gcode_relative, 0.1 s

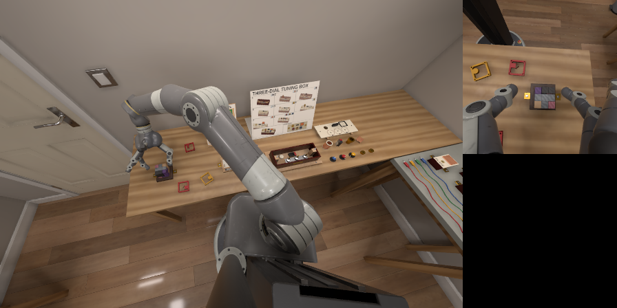R 300 555 145, -51 -13 -85, -29 96 3, 86, tips 0 -56 176, 30 124 158, 0 53 178, -30 122 159. Base. Camera 5 162 841, 48 4 -87, 9 -100 0

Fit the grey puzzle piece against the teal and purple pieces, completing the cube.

G91 G1 X-1.7 Y-3.7 Z3.8 A0.0 B0.0 C0.0 S87.1
